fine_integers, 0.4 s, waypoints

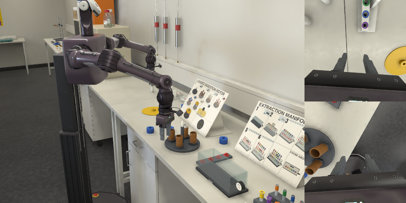R 554 -303 144, 0 0 -100, -37 -93 0, 53. L 296 689 143, 0 0 -100, 50 -86 0, 44. Base. Camera 755 -1703 810, -18 93 -32, 98 18 -2
55419,-30260,14425,30854,-5894,-39,5253,29605,68876,14261,-30311,-8182,-22,4431,0,0,0

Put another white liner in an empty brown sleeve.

55505,-30198,14355,30856,-5890,-47,5253,29720,68923,14186,-30299,-8172,6,4431,-6747,9412,-901
